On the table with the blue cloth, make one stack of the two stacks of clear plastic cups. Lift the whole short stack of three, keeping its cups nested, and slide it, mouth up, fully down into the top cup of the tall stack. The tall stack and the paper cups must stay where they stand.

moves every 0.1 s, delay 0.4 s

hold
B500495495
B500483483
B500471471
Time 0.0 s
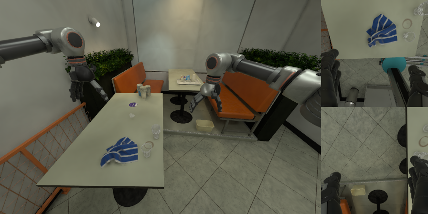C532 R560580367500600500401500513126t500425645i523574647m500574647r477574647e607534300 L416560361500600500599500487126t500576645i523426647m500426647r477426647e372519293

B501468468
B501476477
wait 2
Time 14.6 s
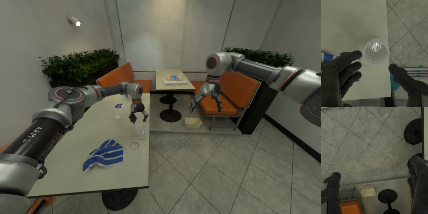C532 R560580367500600500401500513126t500425645i523574647m500574647r477574647e607534300 L462626398500600500599500487050t500536645i523468647m500467647r477468647e418552329

L500510500
L500506500
L500504500
hold
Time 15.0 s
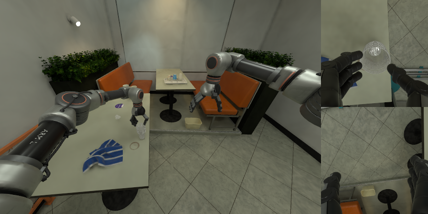C532 R560580367500600500401500513126t500425645i523574647m500574647r477574647e607534300 L462633398500600500599500487047t500533645i523469646m500469647r477469647e419556329

hold
hold
L500502500500500501500
L500502500500500502500
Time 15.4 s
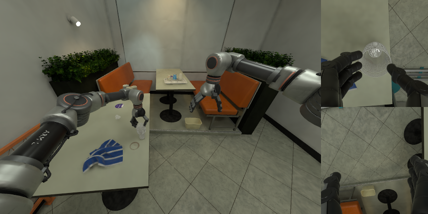C532 R560580367500600500401500513126t500425645i523574647m500574647r477574647e607534300 L462635398500600500599500487046t500533645i523469646m500469647r477469647e419557330

L501502500
L500503500
hold
hold
hold
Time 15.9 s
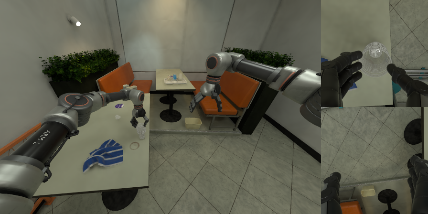C532 R560580367500600500401500513126t500425645i523574647m500574647r477574647e607534300 L462635398498600500599502487046t500533645i523469646m500469647r477469647e420557330

Lt500501500
hold
hold
L500502500500498500500m500499500
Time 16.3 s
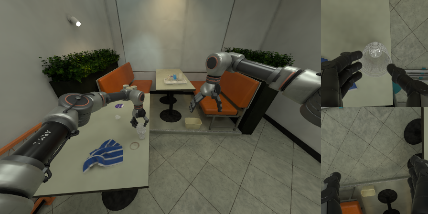C532 R560580367500600500401500513126t500425645i523574647m500574647r477574647e607534300 L462635398498600500599502487046t500533645i523469646m500469647r477469647e420557330

L500502501500496500500
L500501500500494500500
L500501500500493500500
L500501500500492500500t500500501
L500501500500492500500
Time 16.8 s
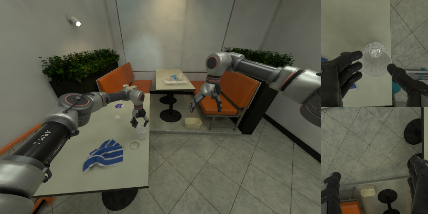C532 R560580367500600500401500513126t500425645i523574647m500574647r477574647e607534300 L462635398498600500599502490046t500533645i523469646m500469646r477469647e420557330

L500501500500493500500
L499501500500495500500
L499501501500497500500
hold
